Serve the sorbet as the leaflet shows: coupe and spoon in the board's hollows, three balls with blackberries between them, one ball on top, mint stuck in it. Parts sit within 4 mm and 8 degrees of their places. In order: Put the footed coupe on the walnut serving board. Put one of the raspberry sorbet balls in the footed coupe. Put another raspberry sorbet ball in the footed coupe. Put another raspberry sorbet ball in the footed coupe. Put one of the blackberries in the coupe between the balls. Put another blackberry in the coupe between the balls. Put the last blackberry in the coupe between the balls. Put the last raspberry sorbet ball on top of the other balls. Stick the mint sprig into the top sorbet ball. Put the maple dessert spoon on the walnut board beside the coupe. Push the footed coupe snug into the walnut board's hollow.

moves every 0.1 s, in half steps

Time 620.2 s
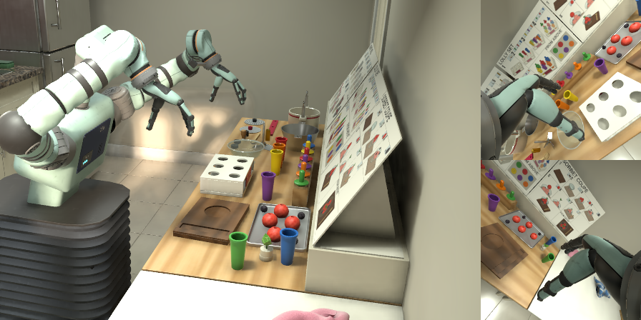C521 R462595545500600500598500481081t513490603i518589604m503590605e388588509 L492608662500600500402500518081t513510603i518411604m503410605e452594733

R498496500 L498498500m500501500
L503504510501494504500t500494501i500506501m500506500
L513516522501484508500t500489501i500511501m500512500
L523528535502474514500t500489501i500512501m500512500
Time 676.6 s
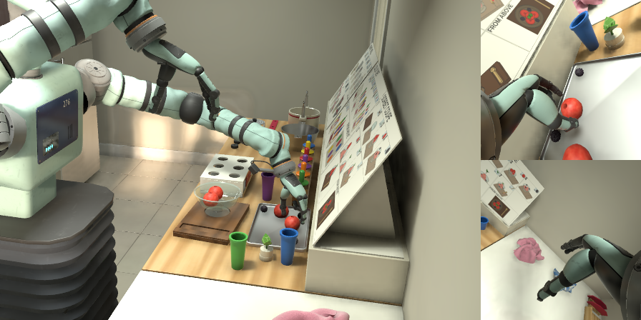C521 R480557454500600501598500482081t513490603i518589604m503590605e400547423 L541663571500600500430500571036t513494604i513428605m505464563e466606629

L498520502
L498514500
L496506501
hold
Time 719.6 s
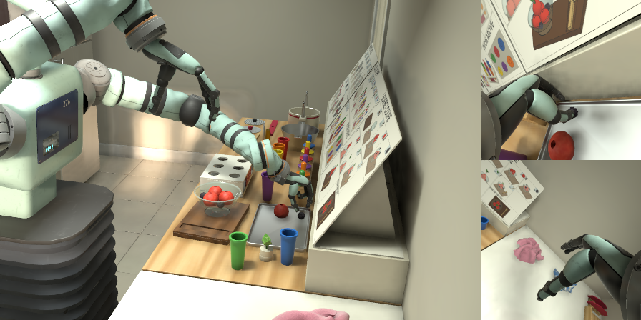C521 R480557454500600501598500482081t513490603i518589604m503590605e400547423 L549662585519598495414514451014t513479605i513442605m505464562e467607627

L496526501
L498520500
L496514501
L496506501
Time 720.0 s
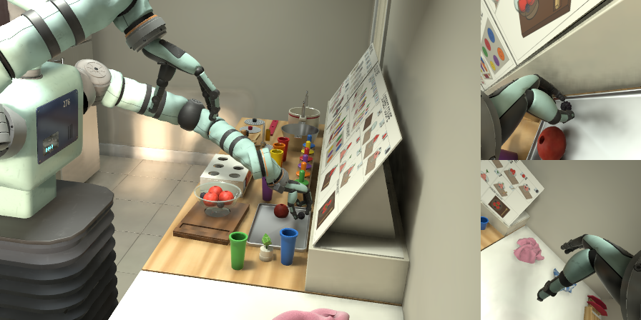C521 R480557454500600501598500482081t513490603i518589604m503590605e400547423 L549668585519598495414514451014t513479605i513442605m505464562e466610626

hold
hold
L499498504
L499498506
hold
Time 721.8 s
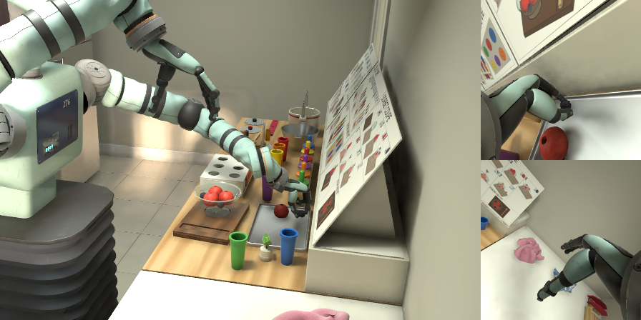C521 R480557455500600501598500482081t513490603i518589604m503590605e400547423 L549666585519598495414514451008t513475604i513446605m505464559e466610626

Lm500500498
hold
hold
L496474501
L492452503500502500500e504474516
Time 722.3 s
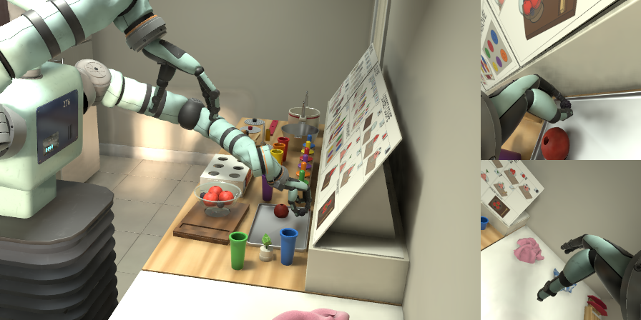C521 R480557454500600501598500482081t513490603i518589604m503590605e400547423 L549664585519598495414514451008t513475604i513446605m505464557e466609627

L476448505500514500500
L459454508500528500500
L439462512500542500500
L424466516498552502500
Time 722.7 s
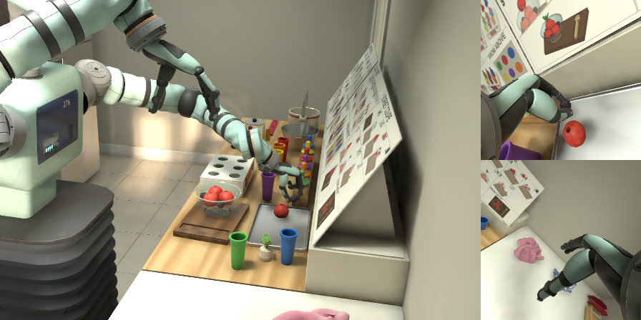C521 R480557454500600501598500482081t513490603i518589604m503590605e400547423 L541655586518598492406515469007t513475604i513446605m505464557e463602640

L414470518498558502500
L409472516498562502500
L407474517500562502500
L409474516500562500500e442440562
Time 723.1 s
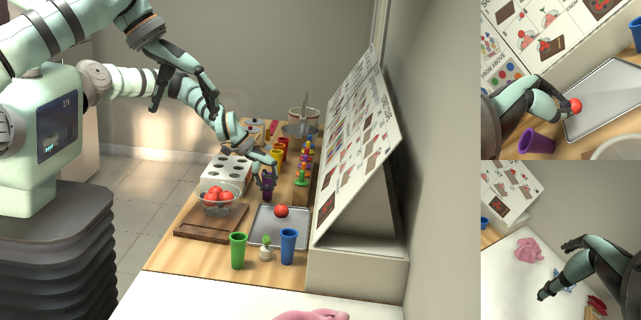C521 R480557455500600501598500482081t513490603i518589604m503590605e400547423 L521649590512598485402514513007t513475604i513446605m505464557e450593659

L409474514498564502500e446432550
L411478514499562504500
L423484514498554502500
L437490511498544500500
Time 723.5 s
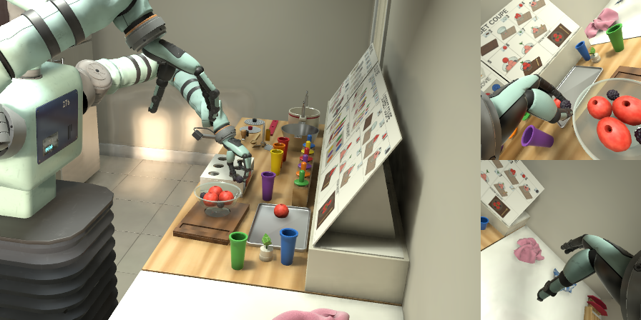C521 R480557455500600500598500482081t513490603i518589604m503590605e401547423 L503645593504598481417514554007t513475604i513446605m505464557e439579668

L458506506498530500500
L478518503498516502500
L490514501
hold
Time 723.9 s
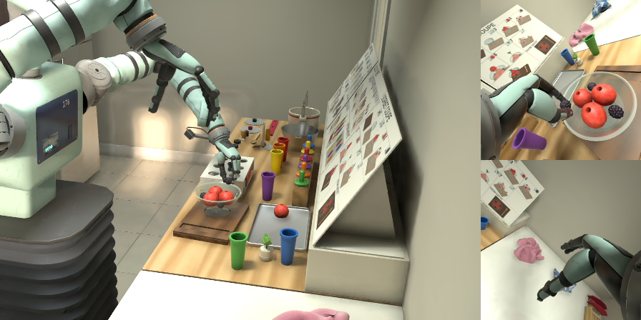C521 R480557455500600500598500482081t513490603i518589604m503590605e401547423 L497647594501598480425514565007t513475604i513446605m505464557e436577669

hold
hold
hold
L496514501
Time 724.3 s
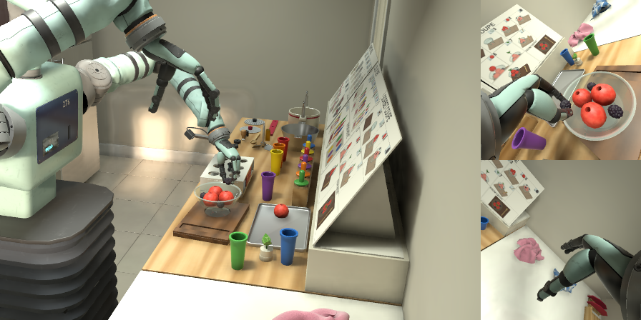C521 R480557455500600500598500482081t513490603i518589604m503590605e401547423 L497648594501598480425514565007t513475604i513446605m505464557e436577669

L496530501500502500500
L496532501
L498528500
L498522500
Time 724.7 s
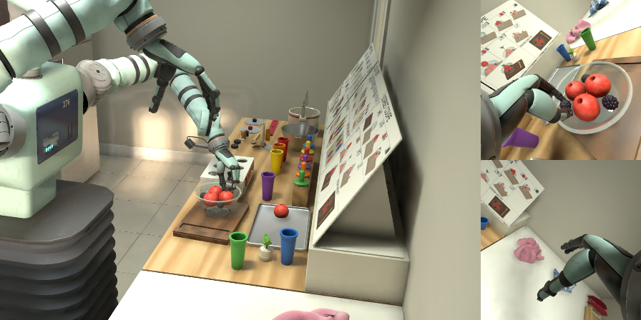C521 R480557455500600500598500482081t513490603i518589604m503590605e401547423 L497655594500598480426514566007t513475604i513446605m505464557e438581669

L496516499
L496508501
L498500500
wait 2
Lt501496499i500504499
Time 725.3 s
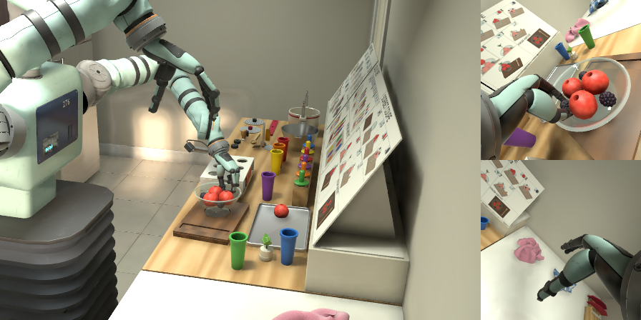C521 R480557455500600500598500482081t513490603i518589604m503590605e401547423 L496657594501598480426514566007t513475604i513446605m505464557e438583668

Lt500499500i500501500
Lt500501500i500499500
Lt500501500i500499500
Lt500502500i500498500
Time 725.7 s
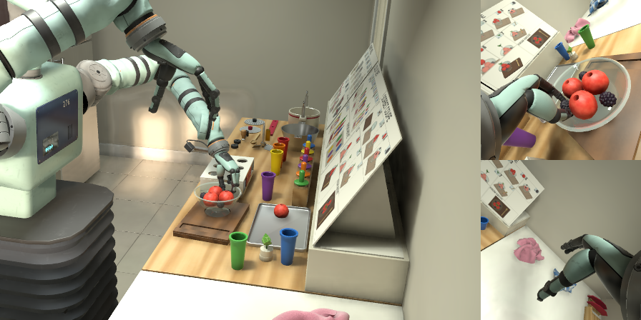C521 R480557455500600500598500482081t513490603i518589604m503590605e401547423 L496657594501598480426514566009t513476605i513445605m505464557e438583668

Lt500502500i500498500
Li500498500
Lt500502500m500500502
Lm500500504
L498496500m500500504
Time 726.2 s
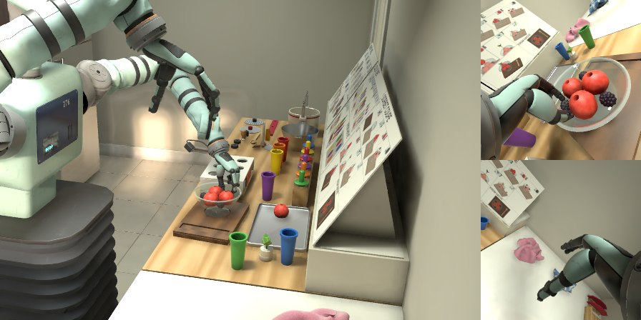C521 R480557455500600500598500482081t513490603i518589604m503590605e401547423 L496657594501598480426514566013t513478605i513443605m505464559e438583668

L498490500m500500502
L498472500m500500502
L502454500502500500500
L524444495504506499500
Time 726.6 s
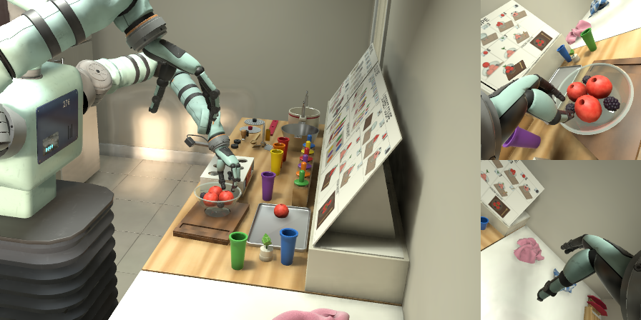C521 R480557455500600500598500482081t513490603i518589604m503590605e401547423 L497652594501598481426514566013t513479605i513442605m505464561e437580669

L549446491508512499500m500499501
L579466487512518498500
L599492485514522500500
L607508484516526498500
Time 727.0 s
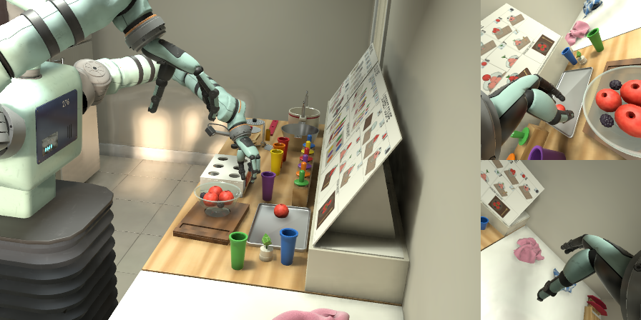C521 R480557455500600500598500481081t513490603i518589604m503590605e401547423 L513645592499599489435508576014t513479605i513442605m505463562e448581662

L603518484516526496500
L589530486514522496500
L571538488512516496500e552542424
L540546495508508497500e529534448
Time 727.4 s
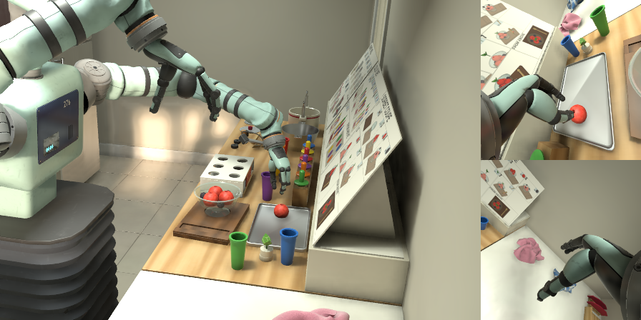C521 R480557455500600500598500482081t513490603i518589604m503590605e400547423 L533652589499600498450501586014t513479605i513442605m505463562e462592645

L512546498e512530472
L500528502502500498500
L498508502
hold
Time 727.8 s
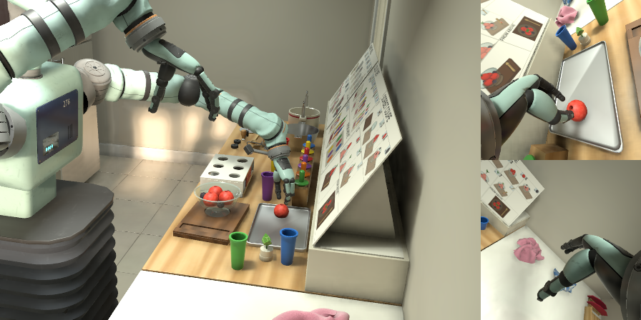C521 R480557455500600500598500482081t513490603i518589604m503590605e400547423 L535658589499600500451500587014t513479605i513442605m505463562e463595642

hold
L496504501t500503500i500498500
L496512501t500508500i500492500
L496514503t500514500i499487500
